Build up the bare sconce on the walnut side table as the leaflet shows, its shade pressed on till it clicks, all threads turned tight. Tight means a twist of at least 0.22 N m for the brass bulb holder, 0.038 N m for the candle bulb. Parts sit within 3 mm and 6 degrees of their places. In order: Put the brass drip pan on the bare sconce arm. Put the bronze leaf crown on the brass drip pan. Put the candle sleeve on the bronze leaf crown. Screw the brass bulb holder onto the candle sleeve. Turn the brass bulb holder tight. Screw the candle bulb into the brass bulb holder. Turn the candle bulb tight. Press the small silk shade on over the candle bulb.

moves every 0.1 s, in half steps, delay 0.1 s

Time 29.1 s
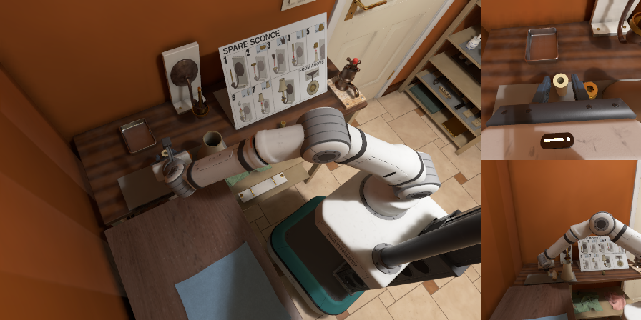C563 R456724364463567565587500549039e553633332

R502500500500500500492
hold
hold
R500498500500500500492
R500498500500500500492
R500498500500500500492
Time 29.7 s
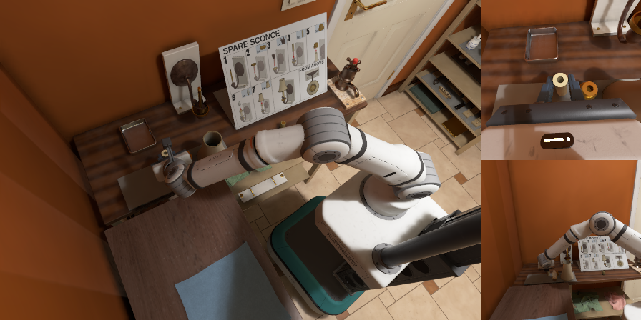C563 R456724364463567565587500549027e553633332

hold
R500500500500500500492
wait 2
R500468500
R500434502
R509402512
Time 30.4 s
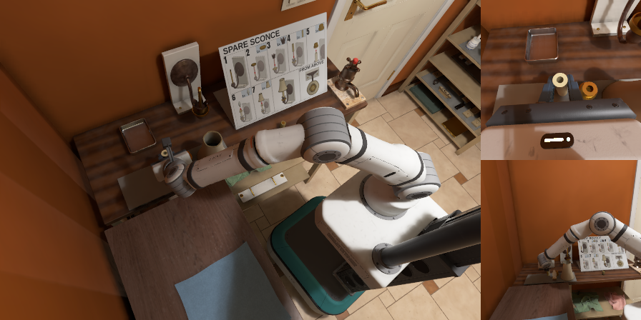C563 R456723364463567565587500549023e554632332

R519392529
R530394551
R540402567
R546408576500502500500
R546410576
